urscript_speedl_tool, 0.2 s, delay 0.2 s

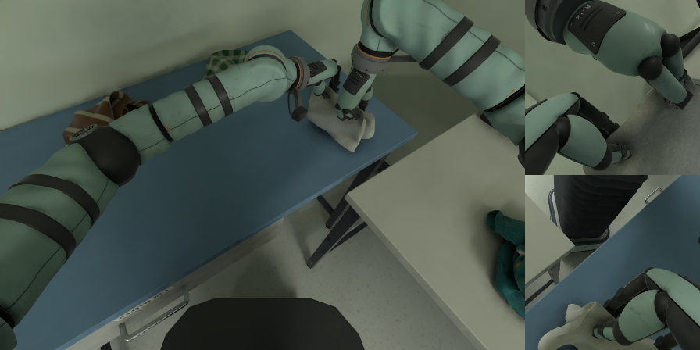R 201 375 378, 42 87 26, -74 50 -45, 5, tips 12 24 106, 18 41 105, 6 43 104. L 156 373 447, 42 86 27, -73 50 -46, 4, tips 13 -27 105, 19 -45 106, 3 -43 106. Base. Head 0 48. Camera 1297, 0 86 51, 100 0 0

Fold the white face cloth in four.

speedl(in_tool([0.005, 0.085, -0.016, 0.00, 0.00, 0.00]), a=5) # right
rq_move(255) # right
set_thumb([0.000, 0.000, 0.000]) # right
set_index([0.000, 0.000, 0.000]) # right
set_middle([0.000, 0.000, 0.000]) # right
speedl(in_tool([0.008, 0.077, -0.018, 0.03, 0.02, -0.01]), a=5) # left
rq_move(255) # left
set_thumb([0.000, 0.000, 0.000]) # left
set_index([0.000, 0.000, 0.000]) # left
set_middle([0.000, 0.000, 0.000]) # left
set_base([0.000, 0.000, 0.00])
set_head([0.00, 0.00])
